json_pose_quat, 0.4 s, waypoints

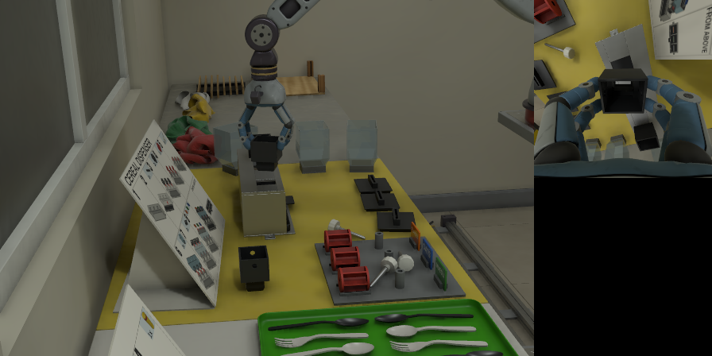R 883 -85 202, 1 0 -100, 95 -30 0, 57, tips 18 -36 146, 18 37 146, -18 36 146, -18 -36 146. Base. Camera 973 1463 649, -5 -94 -33, -100 7 -4
{"arm": {"position": [0.883, -0.085, 0.202], "rotation": [0.000, 0.807, 0.591, 0.003], "gripper": 0.057, "thumb": [0.018, -0.036, 0.146], "index": [0.018, 0.037, 0.146], "middle": [-0.018, 0.036, 0.146], "ring": [-0.018, -0.036, 0.146]}, "base": [0.000, 0.000, 0.000]}

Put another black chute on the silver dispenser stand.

{"arm": {"position": [0.890, -0.175, 0.195], "rotation": [0.002, 0.712, 0.702, 0.001], "gripper": 0.042, "thumb": [0.018, -0.022, 0.144], "index": [0.018, 0.016, 0.142], "middle": [-0.018, 0.015, 0.142], "ring": [-0.018, -0.016, 0.142]}}
